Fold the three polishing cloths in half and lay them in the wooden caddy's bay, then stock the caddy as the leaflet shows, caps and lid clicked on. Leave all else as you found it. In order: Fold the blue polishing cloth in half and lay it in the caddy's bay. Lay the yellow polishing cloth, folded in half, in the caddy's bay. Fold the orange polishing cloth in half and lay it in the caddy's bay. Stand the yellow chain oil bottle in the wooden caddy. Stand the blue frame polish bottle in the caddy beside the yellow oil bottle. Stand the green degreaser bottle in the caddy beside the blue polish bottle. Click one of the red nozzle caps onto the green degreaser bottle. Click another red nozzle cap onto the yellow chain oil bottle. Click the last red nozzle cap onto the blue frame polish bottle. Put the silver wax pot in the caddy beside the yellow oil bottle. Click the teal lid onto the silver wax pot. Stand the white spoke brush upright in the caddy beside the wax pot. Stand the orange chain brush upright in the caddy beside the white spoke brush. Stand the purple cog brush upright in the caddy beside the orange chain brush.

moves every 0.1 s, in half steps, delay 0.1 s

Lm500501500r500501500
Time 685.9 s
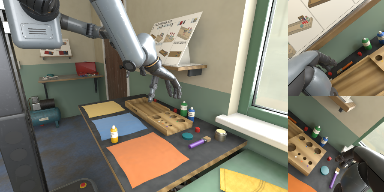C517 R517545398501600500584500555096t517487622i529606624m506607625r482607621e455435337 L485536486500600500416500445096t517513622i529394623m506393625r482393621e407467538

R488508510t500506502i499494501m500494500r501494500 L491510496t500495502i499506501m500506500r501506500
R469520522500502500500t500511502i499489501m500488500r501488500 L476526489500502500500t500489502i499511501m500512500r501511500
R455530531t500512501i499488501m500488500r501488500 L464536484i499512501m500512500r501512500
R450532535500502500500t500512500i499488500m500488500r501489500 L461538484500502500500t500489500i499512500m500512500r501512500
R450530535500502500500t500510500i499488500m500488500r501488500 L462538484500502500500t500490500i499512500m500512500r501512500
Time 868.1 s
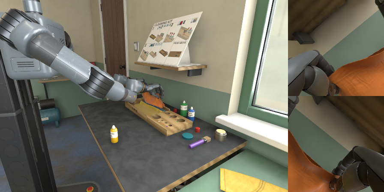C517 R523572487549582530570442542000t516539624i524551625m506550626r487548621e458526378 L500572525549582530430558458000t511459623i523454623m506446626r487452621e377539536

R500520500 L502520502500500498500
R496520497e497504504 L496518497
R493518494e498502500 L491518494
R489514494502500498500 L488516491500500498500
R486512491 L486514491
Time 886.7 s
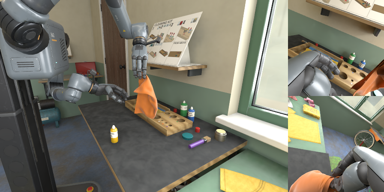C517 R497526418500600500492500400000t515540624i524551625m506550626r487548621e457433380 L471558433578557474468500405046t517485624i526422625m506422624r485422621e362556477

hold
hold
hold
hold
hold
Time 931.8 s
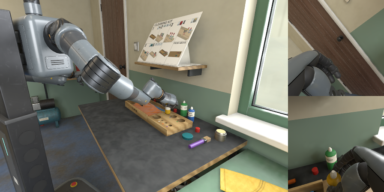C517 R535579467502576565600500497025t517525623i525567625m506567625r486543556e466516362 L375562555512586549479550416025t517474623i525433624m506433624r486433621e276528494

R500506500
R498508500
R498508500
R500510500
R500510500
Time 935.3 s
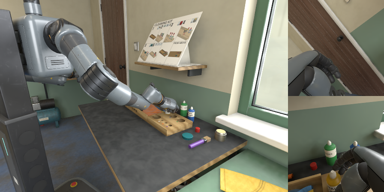C517 R535586467502576565600500497050t517513624i527580625m506580625r487540566e464522364 L375562555512586549479550416025t517474623i525433624m506433624r486433621e276528494

R500486488t500496500i500505500m500505500
R501472476498500500500
R502468472
R506470473
R518474471502504498500
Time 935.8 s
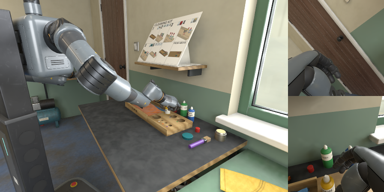C517 R535581462502577564600500497058t517510624i527584625m506584625r487540567e464517361 L375562555512586549479550416025t517474623i525433624m506433624r486433621e276528494

R533478468502506498500
R544484466502508500500
R552488466502508500500e511482498
R558492467502508498500e514484503
R559494471502506498500e514492509
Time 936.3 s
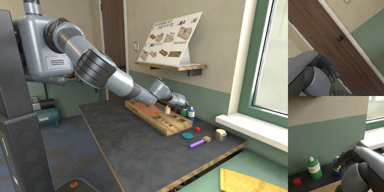C517 R546576453506575565600500491059t517510624i527584625m506585625r487540567e464512358 L375562555512586549479550416025t517474623i525433624m506433624r486433621e276528494

R561498480502504500500e521496517
R562506486e528496522
R559512492e529498527
R554514497
R540518506
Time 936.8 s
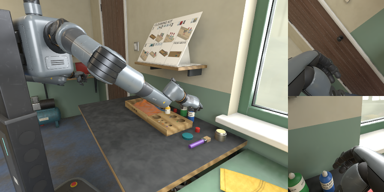C517 R563577449508575566599500488059t517509624i527584625m506585625r487540567e471510363 L375562555512586549479550416025t517474623i525433624m506433624r486433621e276528494

R525524515
R514530523
R504530527
R501528527
R501524523
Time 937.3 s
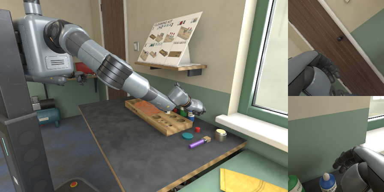C517 R568584454508575566599500488059t517509624i527584625m506585625r487540567e475516371 L375562555512586549479550416025t517474623i525433624m506433624r486433621e276528494

R501518516
R500512512
R501506506
hold
hold
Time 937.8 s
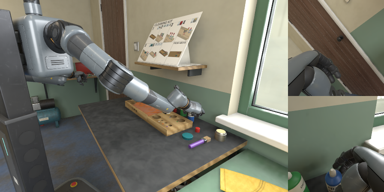C517 R568588457508575566599500488059t517509624i527584625m506585625r487540567e475521375 L375562555512586549479550416025t517474623i525433624m506433624r486433621e276528494

hold
Rt500506500i500496500m500495500
hold
Ri500496500m500495500
Rt500504500i500495500m500495500
Rt500504500i500495500m500495500
Ri499495500m500495500
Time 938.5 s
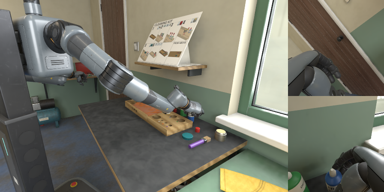C517 R568588457508575566599500488047t517515624i526579625m506578625r487540567e475521375 L375562555512586549479550416025t517474623i525433624m506433624r486433621e276528494

Rt500504500i499494500m500495500
Rt500504500i499494500m500495500
Rt500504500i499494500m500495500
Rt500504500i499494500m500495500
Rt500501500i500498500m500499500
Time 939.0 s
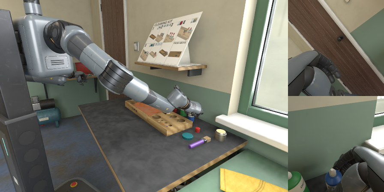C517 R568588457508575566599500488034t517520624i526570625m506571625r487540567e475521375 L375562555512586549479550416025t517474623i525433624m506433624r486433621e276528494

Rt501508498i500496498m500497498r500500499
Rt501516496i499493497m500493497r500500497
Rt502521495i499490498m500491497
R500500500i499490498r500500497
Rm500491497r500500497
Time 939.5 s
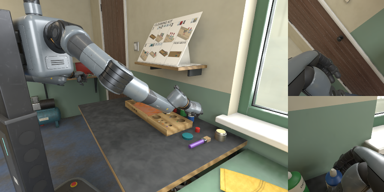C517 R568588457508575566599500488030t517522623i526569624m506569624r487540564e475521375 L375562555512586549479550416025t517474623i525433624m506433624r486433621e276528494

Rr500500497
Rr500500497
hold
R500494500r500501497
R500480498
